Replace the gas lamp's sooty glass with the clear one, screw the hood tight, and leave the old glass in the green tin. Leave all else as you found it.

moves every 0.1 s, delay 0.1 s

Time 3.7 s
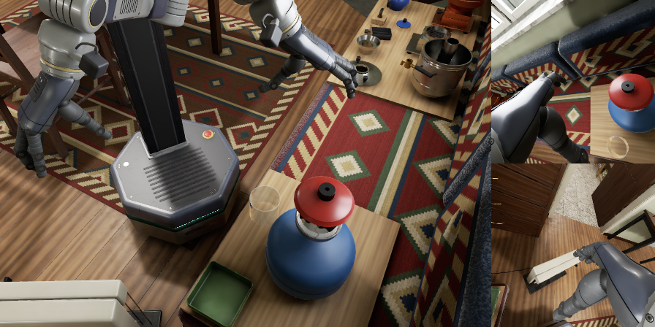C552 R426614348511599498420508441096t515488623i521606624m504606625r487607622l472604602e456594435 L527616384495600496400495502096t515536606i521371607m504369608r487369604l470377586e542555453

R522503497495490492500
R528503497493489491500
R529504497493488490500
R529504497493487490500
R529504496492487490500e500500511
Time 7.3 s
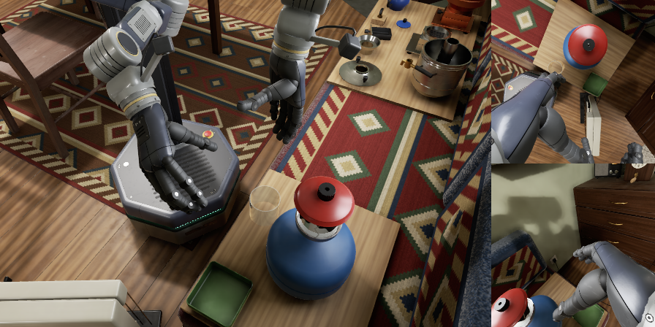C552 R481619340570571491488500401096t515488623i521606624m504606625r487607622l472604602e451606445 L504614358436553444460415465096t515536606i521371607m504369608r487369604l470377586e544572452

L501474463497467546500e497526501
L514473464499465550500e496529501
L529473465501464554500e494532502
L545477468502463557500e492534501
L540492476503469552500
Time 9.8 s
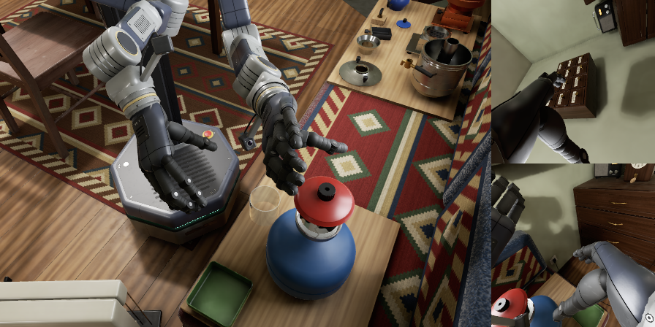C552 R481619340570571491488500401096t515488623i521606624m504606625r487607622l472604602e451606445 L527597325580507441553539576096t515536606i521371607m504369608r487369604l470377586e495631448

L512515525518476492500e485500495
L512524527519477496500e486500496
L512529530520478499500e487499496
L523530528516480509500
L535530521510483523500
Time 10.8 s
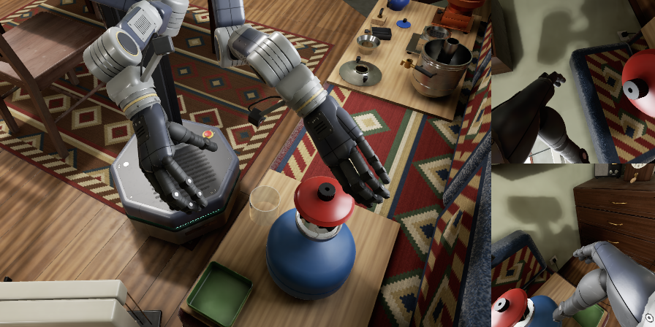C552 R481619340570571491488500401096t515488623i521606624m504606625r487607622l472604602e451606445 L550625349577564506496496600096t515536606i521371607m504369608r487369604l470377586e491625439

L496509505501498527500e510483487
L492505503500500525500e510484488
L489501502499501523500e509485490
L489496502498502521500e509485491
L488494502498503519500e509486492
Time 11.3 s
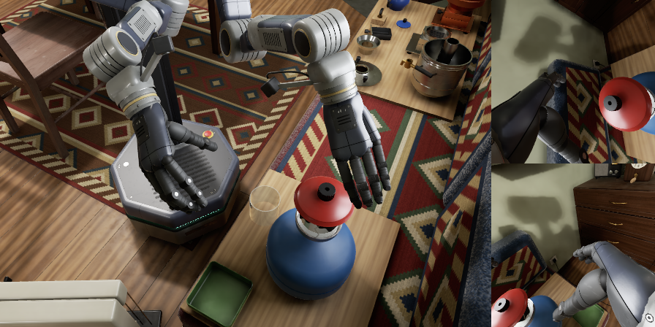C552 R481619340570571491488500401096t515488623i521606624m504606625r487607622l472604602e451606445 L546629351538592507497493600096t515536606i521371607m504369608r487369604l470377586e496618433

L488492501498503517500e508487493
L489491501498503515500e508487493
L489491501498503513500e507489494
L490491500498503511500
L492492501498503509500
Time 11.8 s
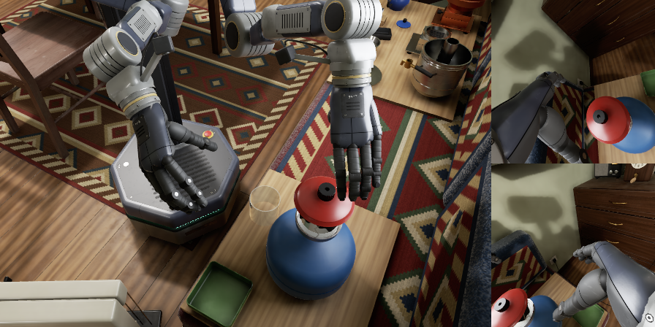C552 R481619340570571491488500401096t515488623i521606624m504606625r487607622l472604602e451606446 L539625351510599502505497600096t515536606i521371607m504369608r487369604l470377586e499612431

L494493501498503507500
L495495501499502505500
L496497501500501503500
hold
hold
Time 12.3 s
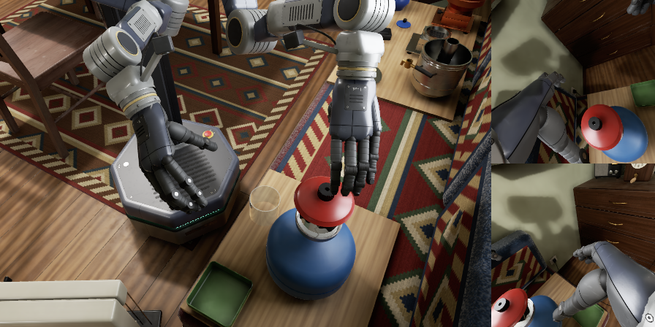C552 R481619340570571491488500401096t515488623i521606624m504606625r487607622l472604602e451606445 L536622352500600500509500600096t515536606i521371607m504369608r487369604l470377586e500610429

hold
hold
hold
L497500501
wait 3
L499501501
R499505501e502503497 L499505501e503503500
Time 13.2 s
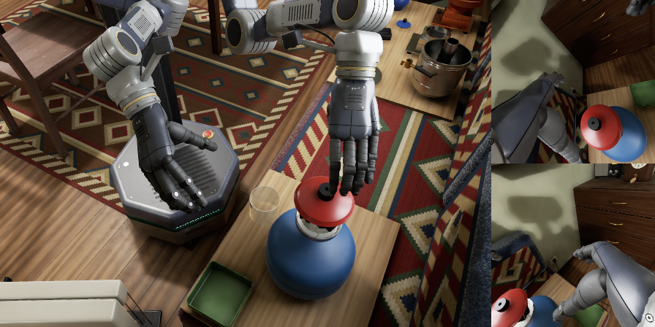C552 R481619340570571491488500401096t515488623i521606624m504606625r487607622l472604602e451606445 L536622352500600500509500600096t515536606i521371607m504369608r487369604l470377586e500610429

R499513501e502510497 L499513500e503511499
R499521500e501518497 L499520500e501518499
R499526500e500522498 L499525500e500521500
R498528500e499523498 L498527501e500522501
R498525501e500521498 L498524501e500520500
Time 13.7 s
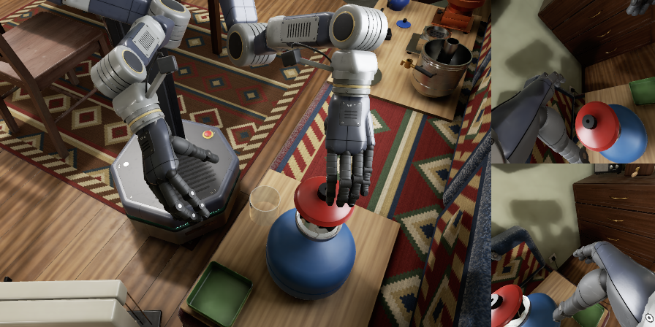C552 R481629340570571492488500401096t515488623i521606624m504606625r487607622l472604602e451613446 L536632352500600500509500600096t515536606i521371607m504369608r487369604l470377586e501618430

R499521501e501519498 L498520500e501518499
R499520501e501519498 L499521500e501518499
R499519500e501518497 L499520501e501518499
R499515500e503515497 L499516501e502516498
R499508501e503508497 Le502509497
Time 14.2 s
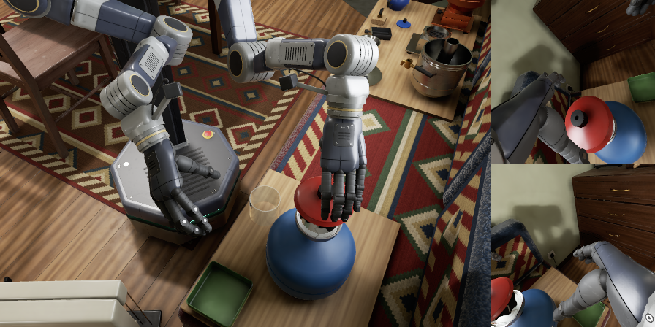C552 R481640340570571491488500401096t515488623i521606624m504606625r487607622l472604602e451625446 L536643352500600500509500600096t515536606i521371607m504369608r487369604l470377586e500630430

hold
hold
hold
hold
L500511500
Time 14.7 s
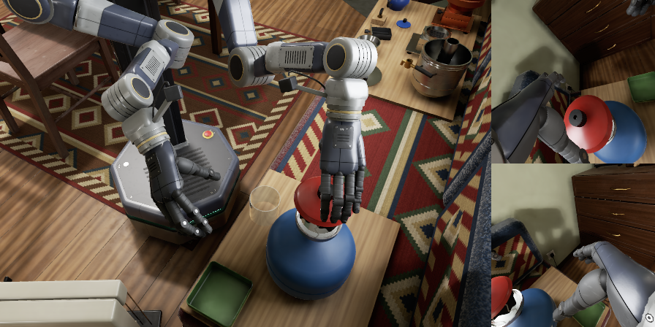C552 R481641340570571491488500401096t515488623i521606624m504606625r487607622l472604602e452628446 L536644352500600500509500600096t515536606i521371607m504369608r487369604l470377586e501632429

L502521499499500500500t500496504i500504504m500505504r500504504l502504504
L502526499t500495505i500505505m500506505r500505505
L500526500m500506504r500505504
L499522501t500497503i500505504m500504503r500505504l500499499
L498517501t500497502
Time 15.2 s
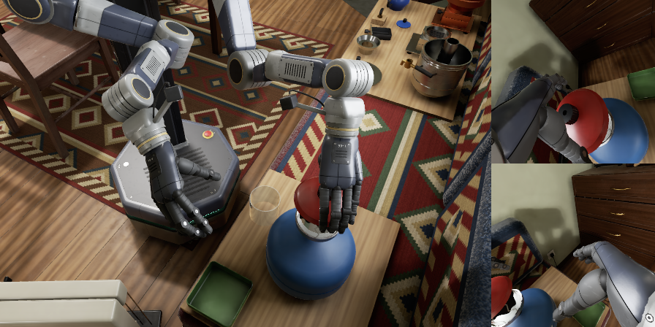C552 R481641340570571491488500401096t515488623i521606624m504606625r487607622l472604602e451628446 L537655351500600500509500600096t515532611i521375612m504376613r487374609l472383593e500636432

L498509500t500498501i500501500m500499500
L499503500t500497501i500503501m500501500
Lt500500501i500500501
Li500500501r500505503l500503503
Lt500496502i500502501m500502501
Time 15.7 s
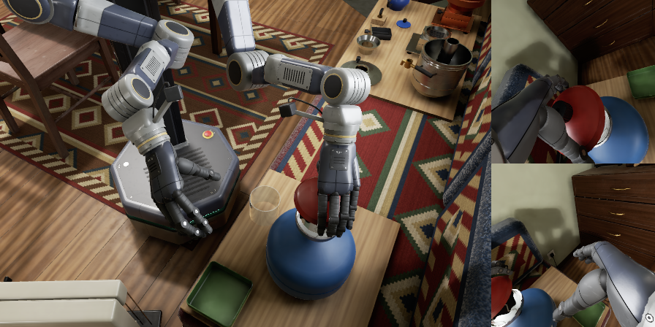C552 R481641340570571491488500401096t515488623i521606624m504606625r487607622l472604602e451628446 L537658351500600499509501600096t515529613i521378614m504378614r487377612l472382592e499638433

Lt500496502i500508505m500506505r500507505l500507506
Lt500490506i500512508m500510508r500510507l500505504
Lt500489507i500510507m500510508r500504503l500505504
Lt500493504i500500499m500499499r500502501l500501501
Lt500493502i500503500m500498497
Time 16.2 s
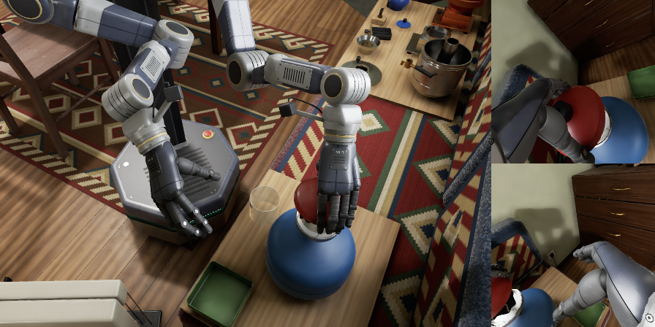C552 R481641340570571491488500401096t515488623i521606624m504606625r487607622l472604602e451628446 L537658351500600499509501600096t515522619i521386620m504387622r487388619l472390598e499638433

Lt500488503i500506501m500499497
L499501500500498500500t500488503i500508503m500502500
L498500499500486500500t500487504i499511505m500505503r500502501l500503502
L498500499500471500500t500485504i499512504r500503502
L500501498500458500500t503485504i497512504r500503502l500503502
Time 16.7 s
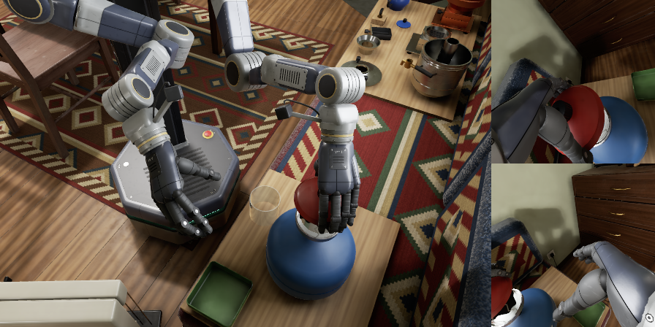C552 R481641340570571491488500401096t515488623i521606624m504606625r487607622l472604602e451628446 L536658351500600500495500600096t513519619i523387620m504387621r487388619l472392600e498639434

L500501498501450500500t505484505i496512504m500504501r500503501l500502501
R499501500 L500501499501447499500r500504501
L500501499500451499500t501484504i497513504r501503501
L500501499500470499500
hold
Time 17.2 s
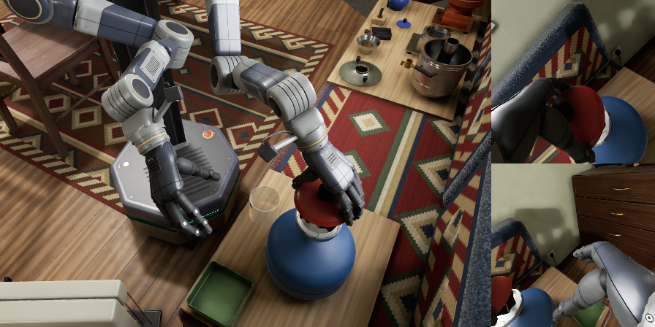C552 R481641340570571491488500401096t515488623i521606624m504606625r487607622l472604602e451628445 L537658350500600499421500561096t517518620i521387620m503388621r486390620l472395601e488641433

Lt498485504r502503501
L500501500500500500500
hold
Lt498488503i499510503m501502500r501502501
L499501501500498499500t500496501i499503501m500501500r500501500
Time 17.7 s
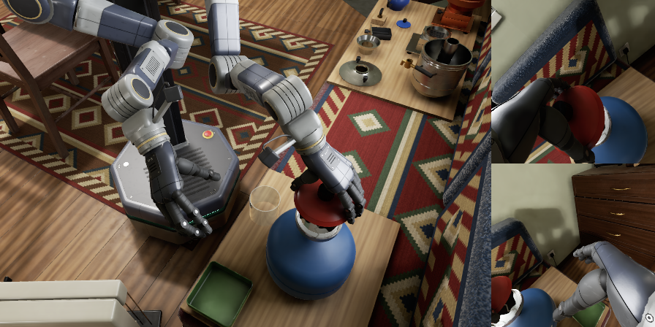C552 R481641340570571491488500401096t515488623i521606624m504606625r487607622l472604602e451628445 L537658350500600499418500557096t516519620i521387620m503388621r487390620l472395601e487640432

L499501501500497499500t501501500i500499500m500499500r500499499l500499500
L499501500501500500500t500502499i500498499m500498499r500498499l500498498
L499500500500503499500t499503498i500497498m500497498r500496498l500497498
L499495503496502494500t501504497i500496497m500495497r500495497l500496497
L499488505492501488500t501511492i499489491m500488491r501488491l498486488
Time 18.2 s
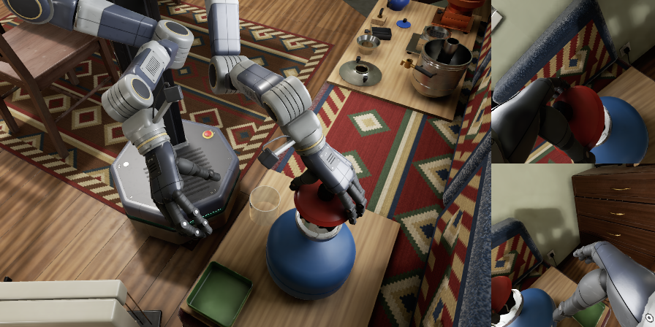C552 R481641340570571491488500401096t515488623i521606624m504606625r487607622l472604602e451628445 L537658350502600499418502557096t516522618i522384618m503385620r486387618l472394601e487640432

L496480499490501485500t499515487i499487489m501486489r501486489l497483484
L495477491490500485500t497509492
L498479484490500486500t498504495r500492493
L501484479490500486500i500499499l499496495
L506489477490500486500r500498498
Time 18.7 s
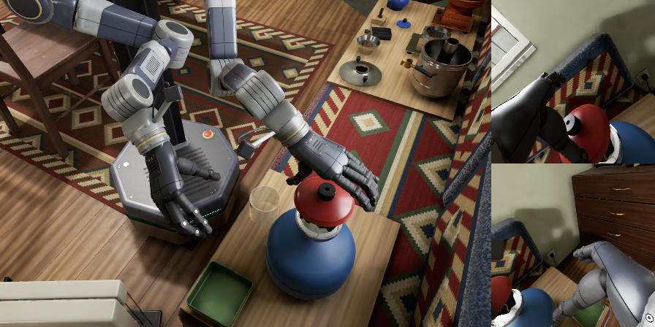C552 R481641340570571491488500401096t515488623i521606624m504606625r487607622l472604602e451628446 L538647345528594481423534554096t515536607i521370607m504370608r487370605l469377586e485646436

L510492478490500486500
L514496479489500485500
L516500480490501486500l500499499
L523502483494504492500
L531504487498508497500
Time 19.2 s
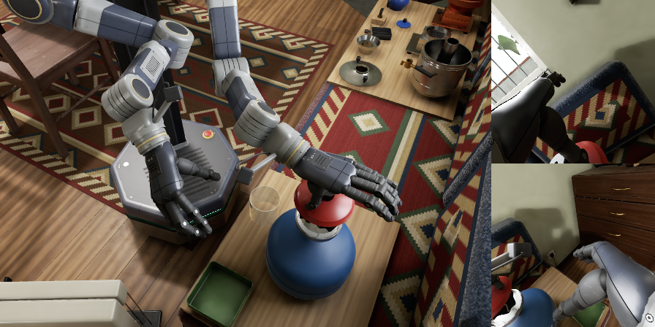C552 R481641340570571491488500401096t515488623i521606624m504606625r487607622l472604602e451628446 L545643332549579464436561547096t516537605i521370607m504370608r487369604l469375584e488646437

L537506502500510500500
L536507520500510500500t495499501
L522508537500511499500
L501509544501512498500t491505496
L475509536501511498500t493508493
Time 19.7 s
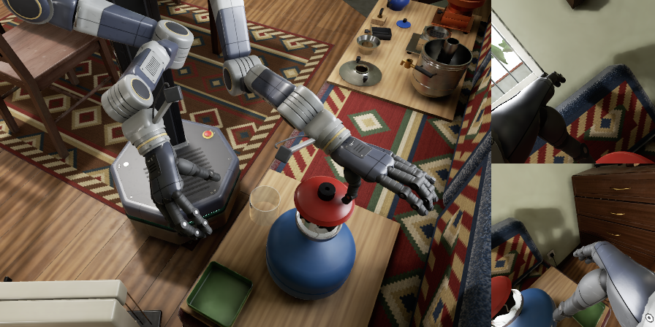C552 R481641340570571492488500401096t515488623i521606624m504606625r487607622l472604602e451628445 L559642339542579455445561556096t516530611i521370607m504370608r487369604l469375583e496648441

L458509521500511499500t496507494
L452506498500511499500t500505496
L455506478500511499500
L470505462499511500500t507504498
L490506453499511500500t509503498
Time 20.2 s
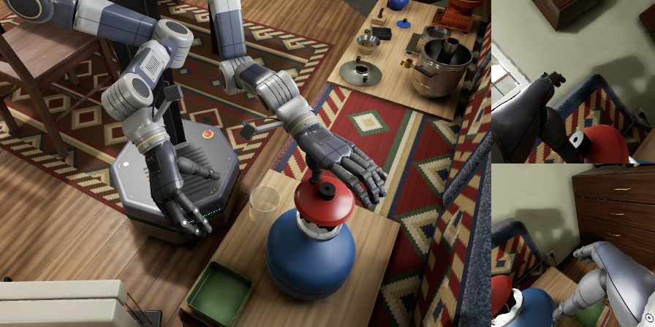C552 R481641340570571491488500401096t515488623i521606624m504606625r487607622l472604602e451628445 L539642340533579449458561567096t507537605i521370607m504370608r487369604l469375583e492656451

L515508458499510499500t506502498
L531507473499510499500
L539506498498510499500t498501499
L538507521498511499500t494501500
L521508538499512499500
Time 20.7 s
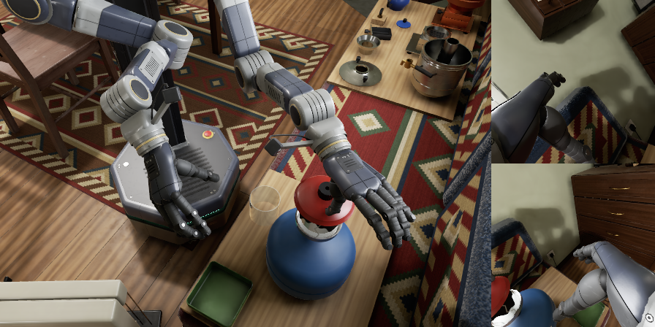C552 R480641339570571491488500401096t515488623i521606624m504606625r487607622l472604602e451628445 L549641326523579443470561573096t521533608i521370607m504370608r487369604l469375583e503646442

L498509544499512499500t494506495
L472509537499512499500t496505495
L455507523499512499500
L449506501499512500500t500504496
L452505481499512501500
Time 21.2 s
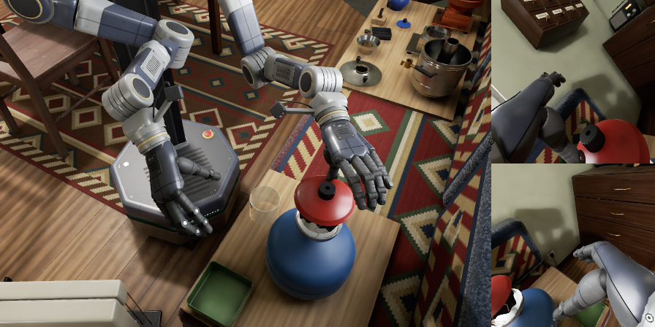C552 R481641340570571491488500401096t515488623i521606624m504606625r487607622l472604602e452628445 L541642343512579440485561577096t508537605i521370607m504370608r487369604l469375583e508655457

L466505463499512501500t507503497
L486506453498511500500t507503497
L510507460498511499500t503503497
L529507475498511499500
L538507500497511500500t497502497
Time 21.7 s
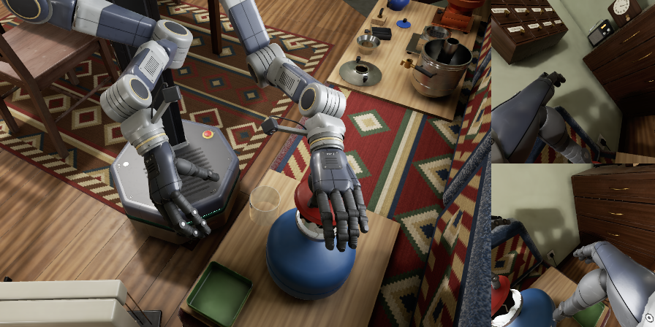C552 R480641339570571491488500401096t515488623i521606624m504606625r487607622l472604602e451628445 L532641324499580440500560580096t521537605i521370607m504370608r487369604l469375583e512645446

L536507522497511500500t494504496
L520508539498508499500t496506494
L501507546t498507494
L478505539t500505495
L462504525t501505496
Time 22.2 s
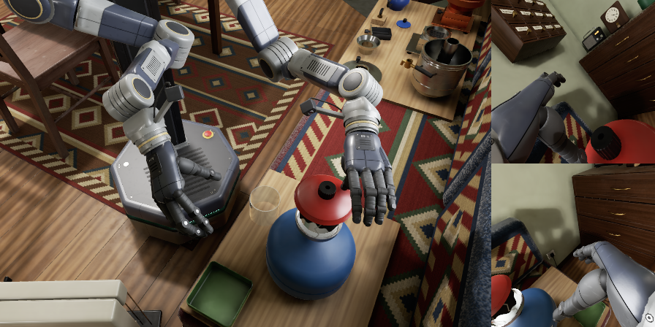C552 R481641340570571492488500401096t515488623i521606624m504606625r487607622l472604602e452628446 L544642339494580440509560579096t513537605i521370607m504370608r487369604l469375583e519644451

L454504503t503505496
L455504483t505505496
L470505464
L491505455t502504496
L515505461
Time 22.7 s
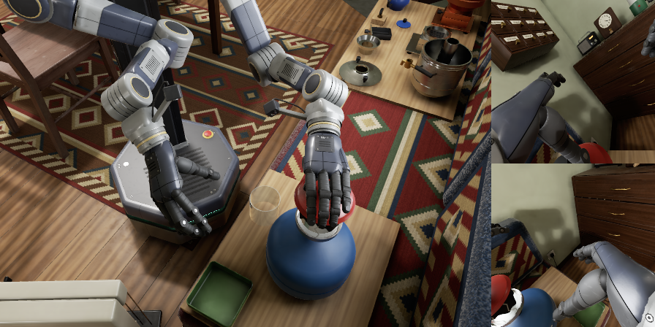C552 R480641340570571491488500401096t515488623i521606624m504606625r487607622l472604602e451628445 L526641333493580441509560580096t519538604i521370607m504370608r487369604l469375583e513649453

L534506474497501500500t495504496
L541506495t493504496
L539506514498502499500t492505495
L528504527505503499500t494506494
L515502534512502498500t496506494
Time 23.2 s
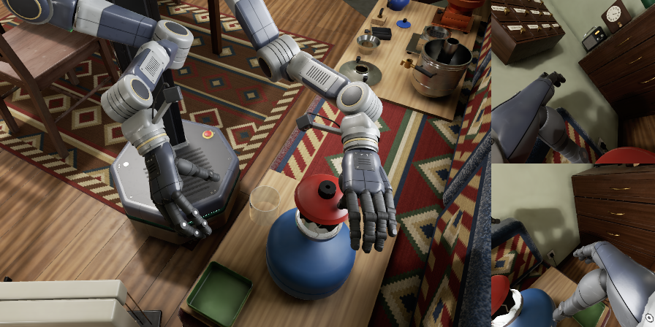C552 R481641340570571491488500401096t515488623i521606624m504606625r487607622l472604602e451628445 L544641327493581442509559580096t514537605i521370607m504370608r487369604l469375583e518637443

L503501536515501497500t498505495
L493504537515501498500t502501500
L480505540512501499500t503500501
L472504540508500499500
L478502526504500499500t501499501
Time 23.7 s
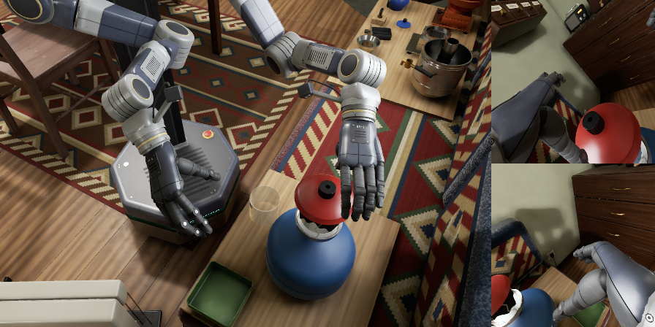C552 R481641340570571491488500401096t515488623i521606624m504606625r487607622l472604602e452628445 L541644348495593463511537592096t514537605i521370607m504370608r487369604l469375583e523641452

hold
L498500501
hold
hold
Lt500498503i501503504m500501502r500502501
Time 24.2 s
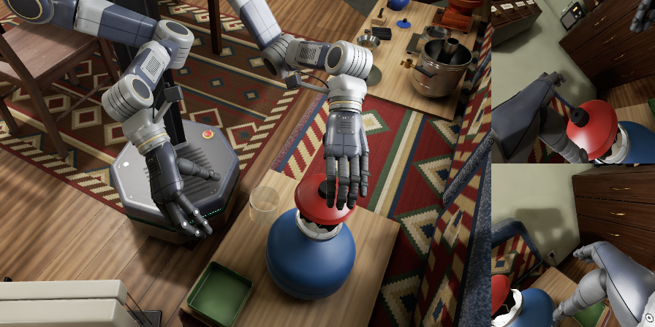C552 R481641340570571492488500401096t515488623i521606624m504606625r487607622l472604602e451628445 L538644352496594466511535593096t515536606i521370607m504370608r487369604l469375583e522645456

Lt501492508i502509509m501507506r500519508l501508508
Lt501485513i502516513m502514512r500566503l503538522
Lt499480513i502519513m502515512r502581476l508573508
Lt500484509i501513508m501517511r503562453l509574470
Lt500491504i500509504l505543458
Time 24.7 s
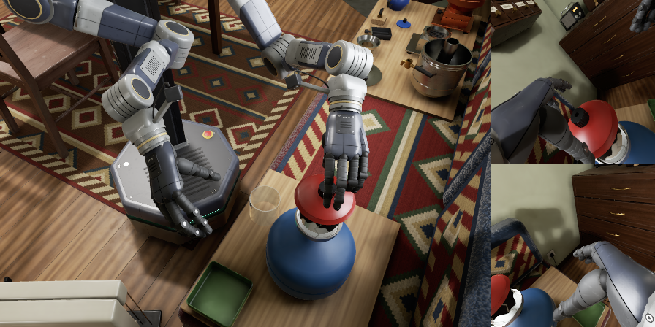C552 R481641340570571491488500401096t515488623i521606624m504606625r487607622l472604602e451628445 L538644352496594466511535593096t515518621i524388622m506384621r488448595l475436601e522645456

Lr501505482l502511472
Li500502501
L498501500501501500500t500495502i500504501m500505500r500500498l501500495
L498501500503504499500t500487501i501511500m500512499r500500499
L499501499505506498500
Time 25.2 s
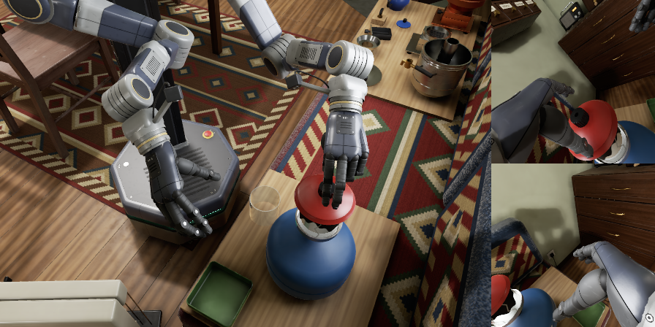C552 R481641340570571491488500401096t515488623i521606624m504606625r487607622l472604602e451628445 L538644352495594467513534593096t515510624i523400626m506397626r490460566l479461561e522644456

L499501499506508498500t499488500i500506499m500512500e511483492
L498501499506508498500t499488500i500508499m500513500
L499501499506508497500t500487500i500511500m500512500
L499502499506508497500t500488500i500511500m500512500
L499502499506508498500t500489500i500512500m500512500
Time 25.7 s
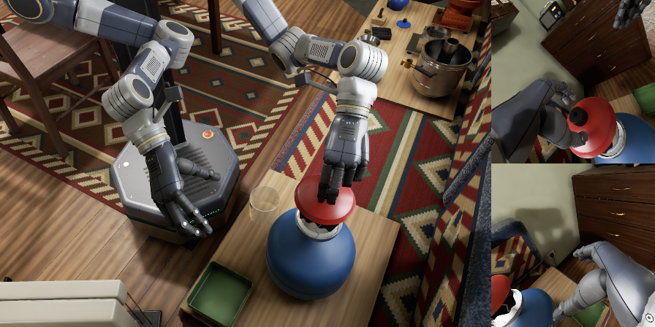C552 R481641340570571491488500401096t515488623i521606624m504606625r487607622l472604602e451628445 L538645352495597478528522593057t515489624i524417626m506417625r490460566l479461560e526637451

L498501499506508498500t500490500i500512500m500512500
L498501499506508498500t500492500i500506500m500505500
L498502499506508497500t500498500i500504500m500504500
L498502499506508497500t500498500
L499501499506508498500t501497499i500504499m500503499
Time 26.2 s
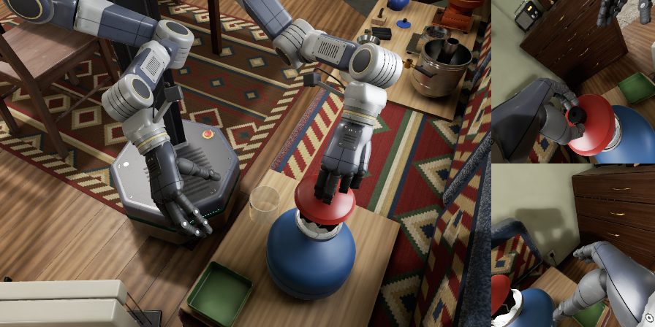C552 R481641340570571491488500401096t515488623i521606624m504606625r487607622l472604602e451628446 L538646351497599490543510590033t515477624i524429626m506430625r490460566l479461560e528628445

L499501499506508498500t500498500i500501500m501500500
L498502499506507498500
L498501500504505499500
L498500501501502499500
L499500501
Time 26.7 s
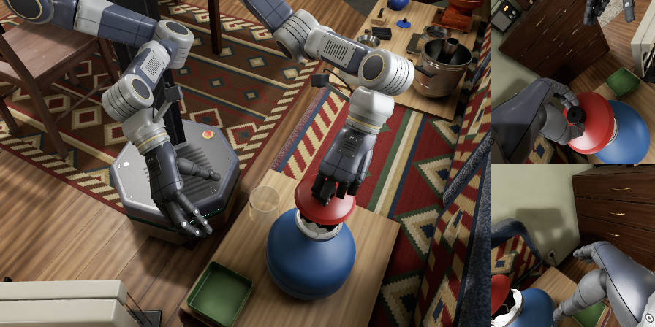C552 R481641340570571491488500401096t515488623i521606624m504606625r487607622l472604602e451628446 L538646351499600500553500584031t515476624i524431626m507431625r490460566l479461560e528619439

Li500505500m500504500
Li500506500
Li500506500m499505500
Lt500495499i499503499m499501499
Lt501487497i499505498m500504498r500500498l500500498
Lt502480495i499508497m500507497r500500497
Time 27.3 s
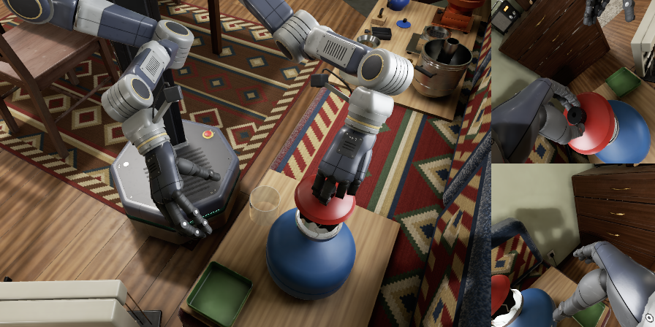C552 R481641340570571491488500401096t515488623i521606624m504606625r487607622l472604602e451628446 L538646351500600500553501585027t515476625i524435626m506434625r490460566l479461560e528620439

Lt502479494i499510497m500508497r500500497l501500497
Li498511497m499509497r500500497
Lr500500497l501499497
Lr500500497
Lr500500497l500500498
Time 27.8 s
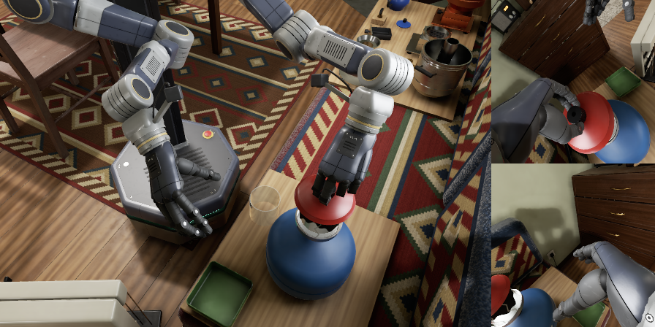C552 R481641340570571491488500401096t515488623i521606624m504606625r487607622l472604602e451628446 L538646351500600500553500585024t515474624i524434625m506434625r490460562l479461556e528620439

L499500500500497500500r500499497l500500498
L499500500500484500500
L499500501500470500500t501480494r500499498l500499498
L499501501500457500500
L499501500500450499500
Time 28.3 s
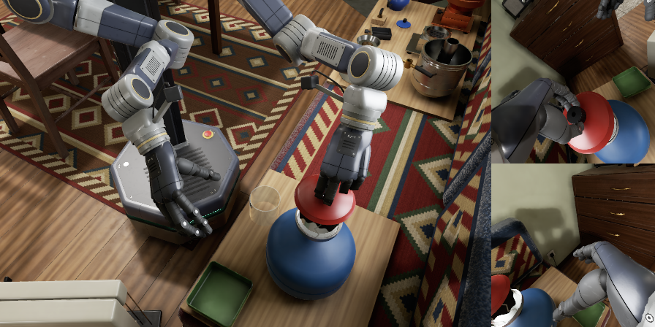C552 R481641340570571491488500401096t515488623i521606624m504606625r487607622l472604602e451628446 L538646351500600500532500595024t515474624i524435625m506434625r490459558l479460553e528625443

L499500500500447500500r500499499l500499499
L499501500500447500500
L499501500500447500500e488495484
L499500501500447500500r499498499
L499500501501449500500
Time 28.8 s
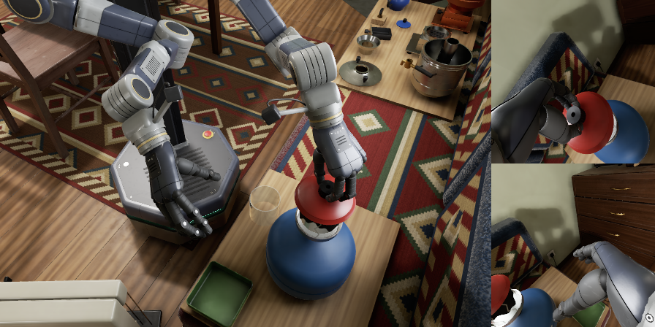C552 R481641340570571491488500401096t515488623i521606624m504606625r487607622l472604602e451628445 L538646351500600499440500580024t513474624i524435625m506434625r490458556l478459551e523632442

L499500500501454500500
L499498501500466499500
L499494501500480499500
L499486501500494500500
L499478501500504500500
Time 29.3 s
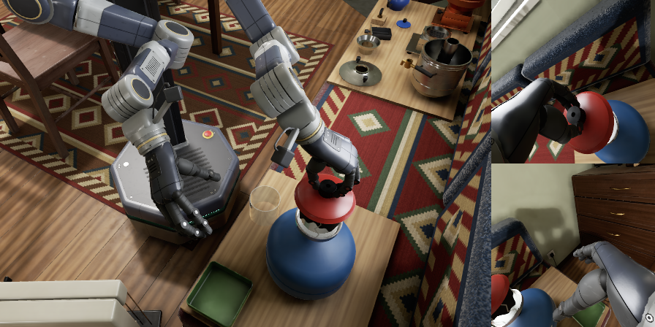C552 R481641340570571491488500401096t515488623i521606624m504606625r487607622l472604602e451628446 L538645351500600500402500521024t514474624i524435625m506434625r490457556l478458551e514624431

L502471504499511499500
L506471508499514499500
L512480515498515497500e521504517
R500501501 L518491521496516495500
R508501503 L521498525495516495500
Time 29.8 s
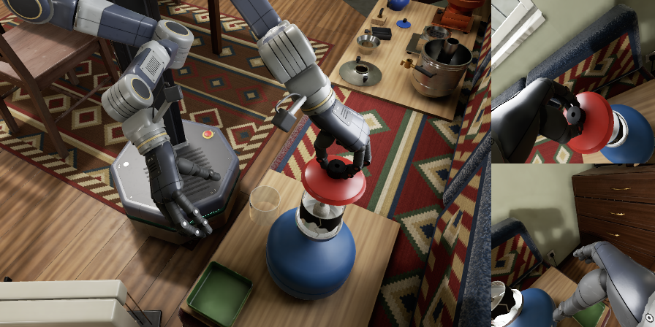C552 R481641340570571491488500401096t515488623i521606624m504606625r487607622l472604602e451628446 L541632354503600498408503539024t514474624i524435625m506434625r490457556l478458551e520622434

R517502505 L522500526495515495500
R526503508 L522501526495515494500t504481495
R533504510 L522501526495516494500
R540504511 L523500526495516495500
R546505513e505488507 L523500526495515495500e509515536
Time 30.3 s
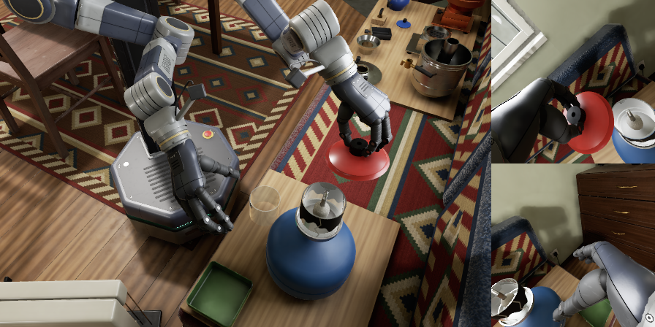C552 R492642343570571492488500401096t515488623i521606624m504606625r487607622l472604602e452627449 L554632368511598486424517563024t515474624i524435625m506434625r490457556l478458551e529635453

R548506513e506486505 L522501526495515495500
R547506513 L522501526495516495500
R543505512 L523500526494516494500
R538504511 L522500525495515494500
R530503509 L520501523496514495500
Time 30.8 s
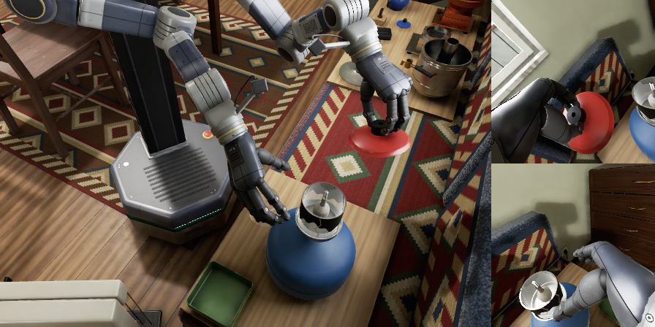C552 R518645349570571492488500401096t515488623i521606624m504606625r487607622l472604602e454622452 L567632381514595473448531580024t515474624i524435625m506434625r490457556l478458551e531644472

R522502506 L516501519496511496500
R511502504 L509500511498506498500
L502500504t501480495
L498500501500501500500
R498500500 L498500500
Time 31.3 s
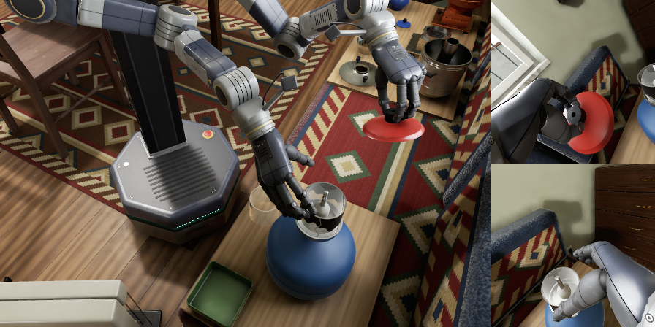C552 R529646352570571491488500401096t515488623i521606624m504606625r487607622l472604602e455620450 L575632389515593465464538585024t515474624i524435625m506434625r490457556l478458551e531646480

hold
hold
hold
hold
R497501501
hold
